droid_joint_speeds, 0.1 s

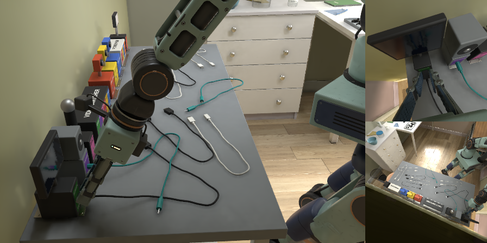R joints -80 50 -18 95 16 9 9, 329 596 851, 33 39 -86, 74 -67 -1, 22. Torso joints 359. Base. Camera -176 812 1313, 62 -59 -51, -70 -71 -2

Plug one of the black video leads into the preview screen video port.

[0.01, 0.01, 0.01, -0.02, 0.00, 0.00, 0.00, 1.00, 0.000, 0.000, 0.000, 0.00]
